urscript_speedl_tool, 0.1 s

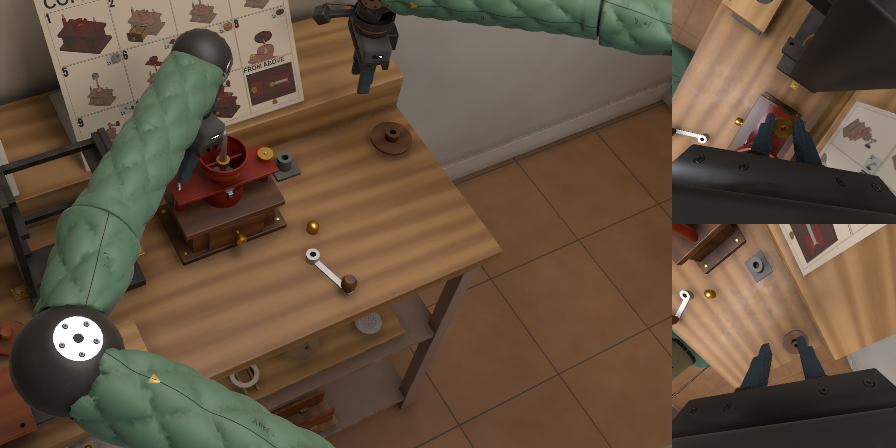R 179 1083 1071, 0 100 0, -19 0 98, 36. L -117 1092 847, -17 96 -20, -75 0 66, 26. Camera 2065, 10 82 57, 99 -12 0

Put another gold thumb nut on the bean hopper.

speedl(in_tool([0.000, 0.000, 0.000, 0.00, 0.00, 0.00]), a=5) # right
rq_move(172) # right
speedl(in_tool([-0.011, -0.003, 0.029, 0.00, 0.00, 0.00]), a=5) # left
rq_move(216) # left
